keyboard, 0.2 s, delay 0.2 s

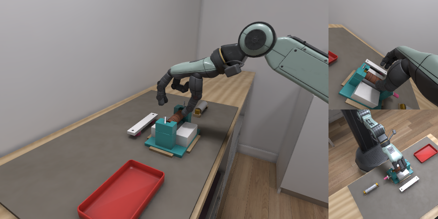R 35 210 505, -25 96 14, -85 -28 45, 55, tips 19 19 148, 31 93 150, 8 93 150, -13 49 79. Camera 334, 1 41 91, 100 -2 0

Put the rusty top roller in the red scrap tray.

> d1 f1 x1
